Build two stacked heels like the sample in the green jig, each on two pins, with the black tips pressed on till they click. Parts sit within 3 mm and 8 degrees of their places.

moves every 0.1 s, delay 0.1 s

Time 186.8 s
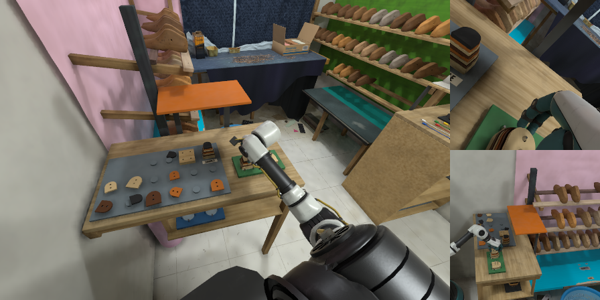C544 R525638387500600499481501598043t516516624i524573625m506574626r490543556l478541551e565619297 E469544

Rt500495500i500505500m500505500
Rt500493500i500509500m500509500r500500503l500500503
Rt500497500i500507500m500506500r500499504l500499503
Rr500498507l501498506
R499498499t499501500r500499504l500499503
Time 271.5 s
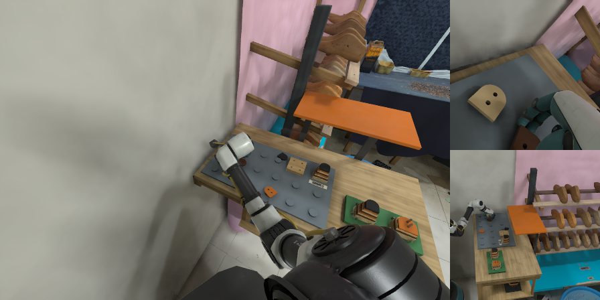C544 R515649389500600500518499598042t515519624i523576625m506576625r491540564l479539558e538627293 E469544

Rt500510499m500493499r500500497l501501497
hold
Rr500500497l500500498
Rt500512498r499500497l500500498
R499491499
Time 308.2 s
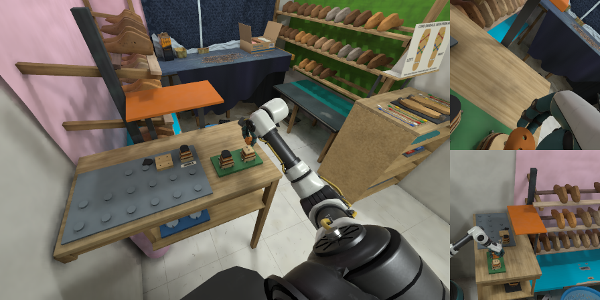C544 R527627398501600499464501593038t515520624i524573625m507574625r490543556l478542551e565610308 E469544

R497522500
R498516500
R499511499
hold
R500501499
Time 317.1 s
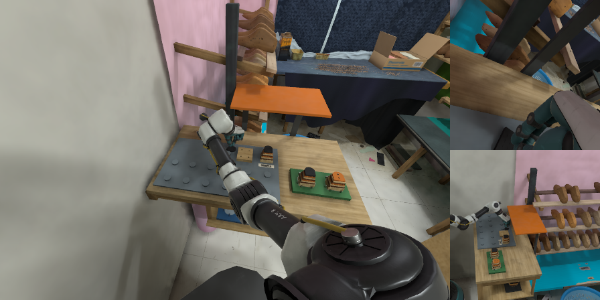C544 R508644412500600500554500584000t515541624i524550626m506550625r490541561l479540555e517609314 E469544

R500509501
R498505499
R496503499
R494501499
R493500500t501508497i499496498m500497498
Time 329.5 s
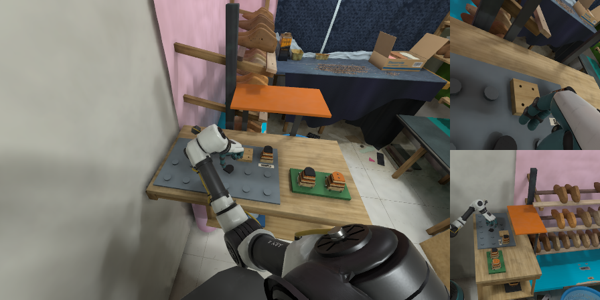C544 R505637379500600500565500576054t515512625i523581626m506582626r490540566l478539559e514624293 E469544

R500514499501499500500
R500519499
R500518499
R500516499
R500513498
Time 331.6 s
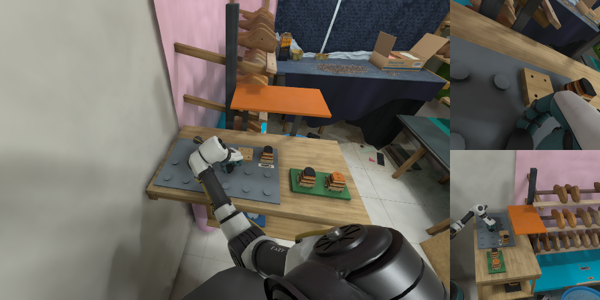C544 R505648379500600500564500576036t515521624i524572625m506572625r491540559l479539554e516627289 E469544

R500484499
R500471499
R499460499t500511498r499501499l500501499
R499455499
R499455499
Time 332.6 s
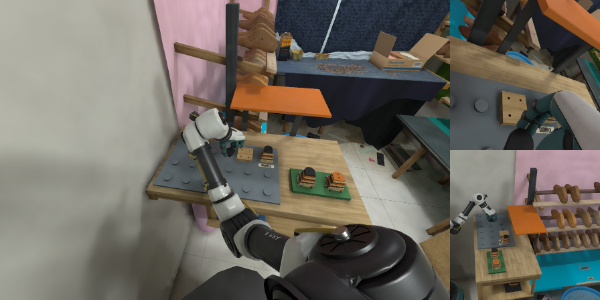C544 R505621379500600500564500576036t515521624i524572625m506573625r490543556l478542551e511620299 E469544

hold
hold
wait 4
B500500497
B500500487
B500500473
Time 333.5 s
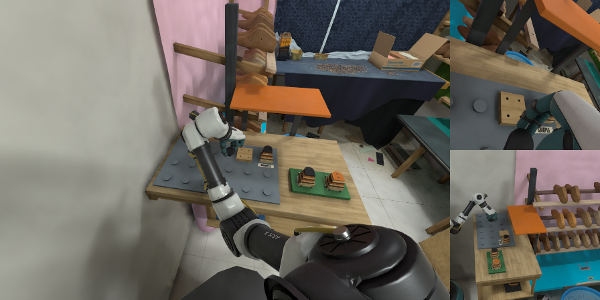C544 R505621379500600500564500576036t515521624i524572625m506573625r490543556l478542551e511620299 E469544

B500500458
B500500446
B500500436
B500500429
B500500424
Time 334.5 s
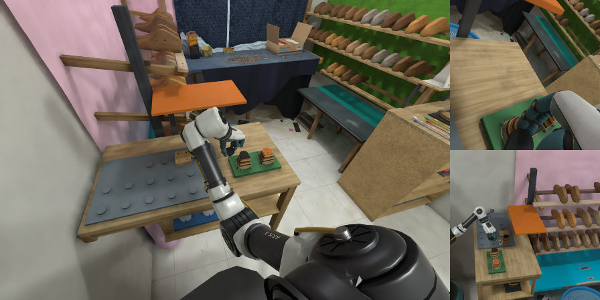C544 R505621379500600500564500577036t515521624i524572625m506573625r490543556l478542551e510620299 E469544

Rt502511498m500494498 B500500461
R499499499 B500500476
B500500490
hold
hold
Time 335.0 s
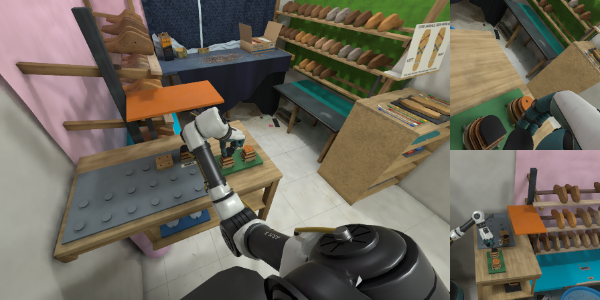C544 R505621379500600500564500577036t516521624i524572625m506572625r490543556l478542551e510620299 E469544

R504498503500494500500 B500500500
R510498508500487500500
R518498515500479500500
R522498519500473500500
R524497521501469500500
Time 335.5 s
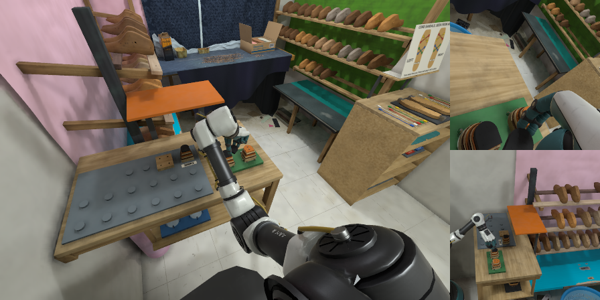C544 R511622385500600500542500591036t516521624i524572625m506572625r490543556l478542551e523621302 E469544

R525497522501467500500
R525497522500467501500t500511498
R524497522500467501500
R523498521500468501500
R520497519501472501500
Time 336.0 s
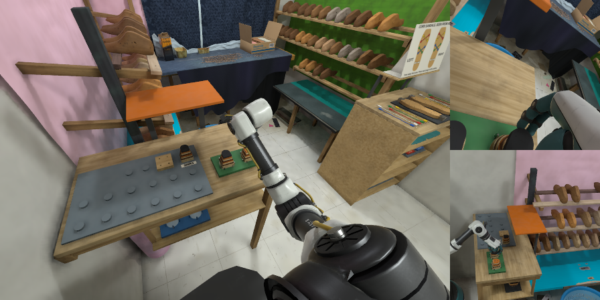C544 R523621396500600499486501599036t515521624i524572625m506572625r490543556l478542551e555613309 E469544

R516497514501479501500
R511497509501486501500
R505498504501492500500
hold
hold
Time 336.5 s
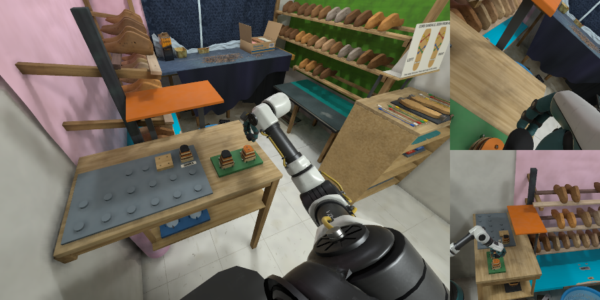C544 R529621401500600500464500593036t515521624i524572625m506572625r490543556l478542551e566607311 E469544

R499498499500501501500
hold
hold
R498507496t500518496i499490498m500491497r500500501l500500501
R496515494500499500500t501527492i498486497m500487496
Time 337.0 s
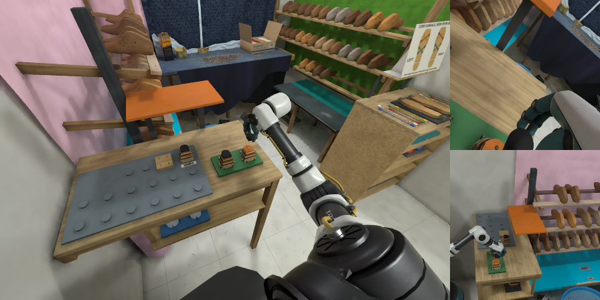C544 R528622401499600500465499594035t515521624i524572625m506572625r490543556l478542551e566607311 E469544

R494521492t501528492
R494521493t503529491i498485496m500486495r500500499
R496518494
R498514497l501500499
R500507498
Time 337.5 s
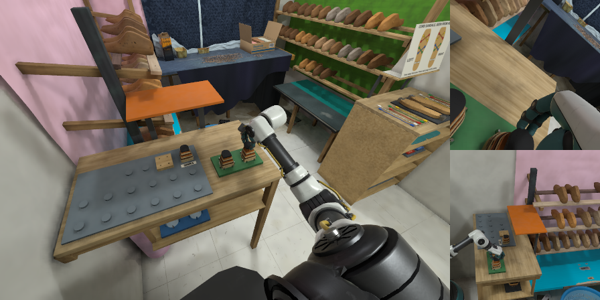C544 R526632398499600500464500593034t514522624i524571625m506572625r490543556l478542551e565612306 E469544

hold
R500498499t503528492
hold
Rt504527492
R499498499
Rt504526493i498486497m499487496
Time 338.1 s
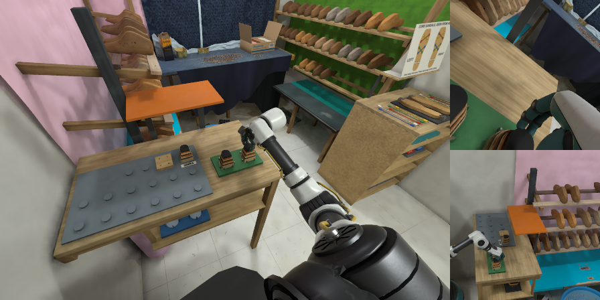C544 R527633398499600500464500593034t514522624i524571625m506572625r490543556l478542551e565612306 E469544

R499497499
hold
hold
Rt502525493i499487497m501489497
Rt501525493
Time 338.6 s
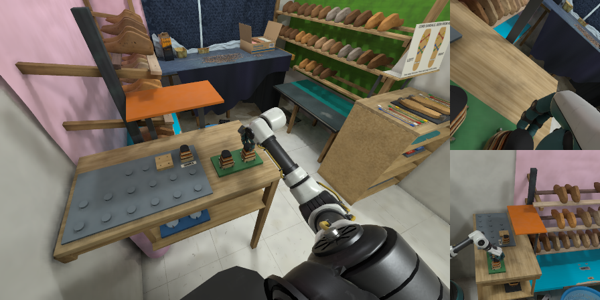C544 R527633398499600500464500593034t516522624i523571626m505571625r490543556l478542551e565612306 E469544

hold
R499500499t502524493
R499502499500500499500
R499504499
R499504499
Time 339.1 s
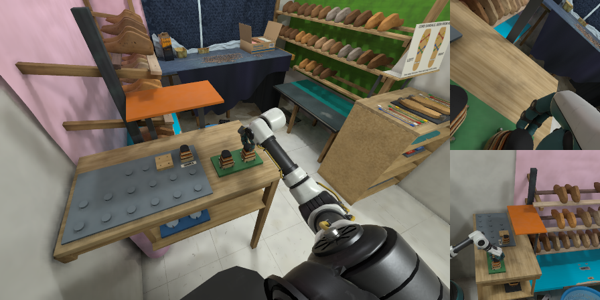C544 R527634398500600500464500593035t515522624i524571626m507572625r490543556l478542551e564612306 E469544

R499505499
R499506498
R499506498
hold
R499503499
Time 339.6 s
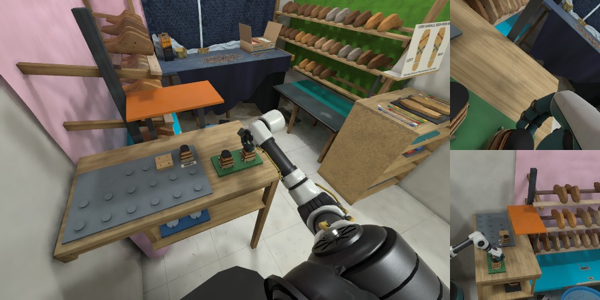C544 R527635399500600501464499593035t514522624i524571625m507572625r490543556l478542551e564613306 E469544

R499499499
R499497499t504525493m499488496
hold
hold
R499495498
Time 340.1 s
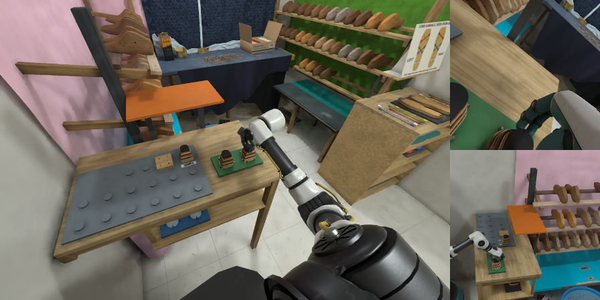C544 R527635398500600500464500593034t515522624i524571625m506571625r490543556l478542551e564612306 E469544

R499493498
hold
hold
R500497499
hold
hold
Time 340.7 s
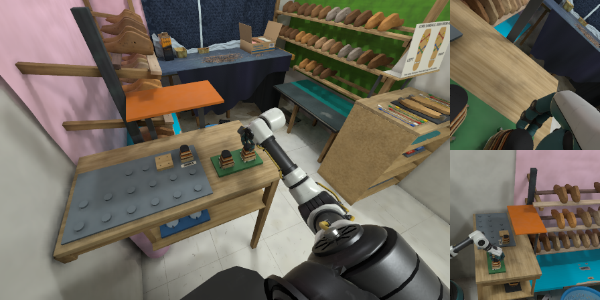C544 R527633398500600500464500593035t516522624i524571626m506571625r490543556l478542551e564612306 E469544

hold
R499500499
R499503499t501519495i498490497m500491497
Rt500507499i499497499m500497499
R500500498t500499500i500501500m500501500
Rt500497500i501503500m500503500
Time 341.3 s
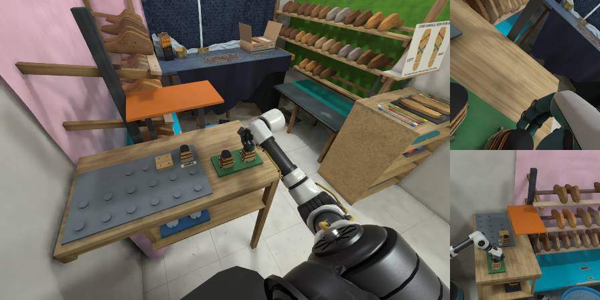C544 R527634398500600500464500593036t515521624i524572625m506572625r490543556l478542551e564612306 E469544

R499499499t500495500i500505500m500505500
Rt500492500i500509500m500509500r500498504l500498503
Rt500495500i499506500m500506500r500499504l500499503
Rr500498507l500498506
Rl500499503
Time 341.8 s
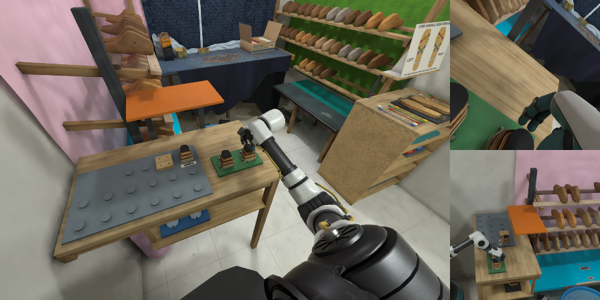C544 R527635398500600500464500593052t515513624i524581625m506581625r490541559l478540553e564613306 E469544

Rr500500504
Rr500500502l501500502
Rr500500502
hold
Rl500500502
R499492498
R499482497
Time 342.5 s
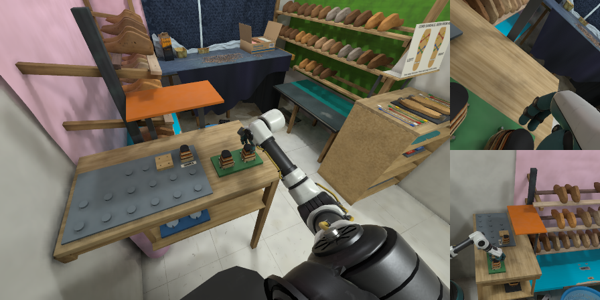C544 R527635398500600500464500593053t515513624i523580625m506581625r490540566l479539559e564612306 E469544

R498472490501501500500t500488500i500512500m500512500
R497467478500503500500t500479500i500523500m500524500
R495465468500505500500t500478499i500522499m500523500
R493464463500506500500t500486498
R493466462500507500500
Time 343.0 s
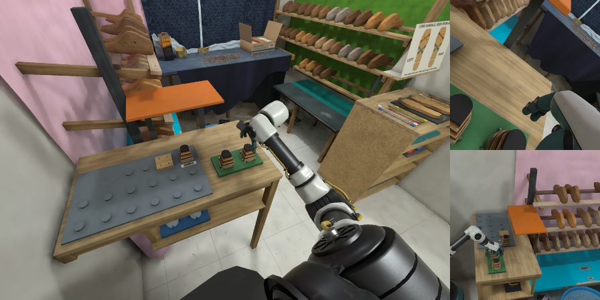C544 R525620389500600501468499595096t515491624i524604625m506604626r490540566l479539559e572609305 E469544

R493467463499506500500
R494472469499505500500
R495479477499504500500
R496488486
R497493494
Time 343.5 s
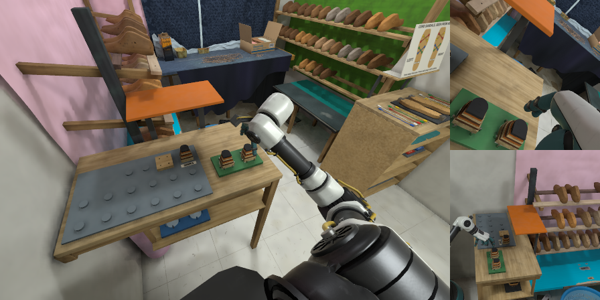C544 R523607375500600501477499597096t515488623i524605624m506606625r490540566l479539559e576606305 E469544

hold
hold
hold
hold
hold
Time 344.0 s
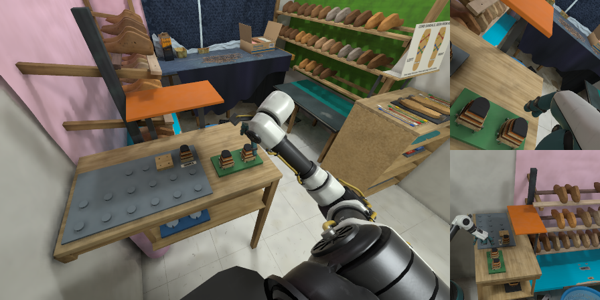C544 R522607374500600500477500597096t515488623i524605624m506606625r490540566l479539559e576605305 E469544

R498499499
hold
hold
hold
hold
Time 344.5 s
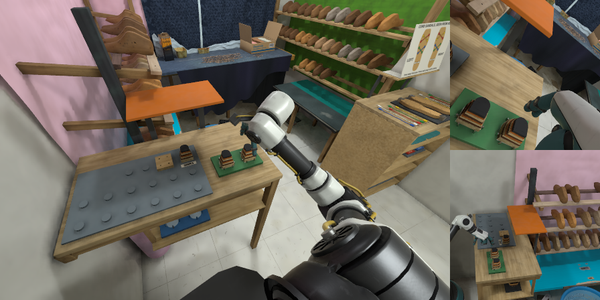C544 R522607374500600500477500597096t515488623i524605624m506606625r490540566l479539559e576606305 E469544

hold
hold
hold
hold
hold
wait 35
done
